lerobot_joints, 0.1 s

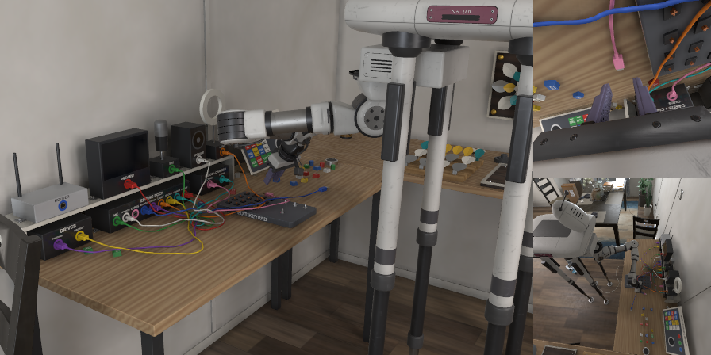R joints -33 84 109 125 -38 -76 -92, 687 -210 67, 56 -12 -82, 19 98 -1, 34. Torso joints 660. Base. Camera -345 1354 665, 53 -79 -30, -83 -56 1
{"j1.pos": -33.4, "j2.pos": 84.4, "j3.pos": 108.9, "j4.pos": 125.3, "j5.pos": -38.5, "j6.pos": -76.0, "j7.pos": -92.0, "grip.pos": 31, "t1.pos": 660.4, "forward.pos": 0.0, "left.pos": 0.0, "turn_left.pos": 0.0}

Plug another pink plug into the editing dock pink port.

{"j1.pos": -33.2, "j2.pos": 82.7, "j3.pos": 112.1, "j4.pos": 123.3, "j5.pos": -35.2, "j6.pos": -73.0, "j7.pos": -91.5, "grip.pos": 31, "t1.pos": 662.4, "forward.pos": 0.1, "left.pos": 0.0, "turn_left.pos": 0.0}
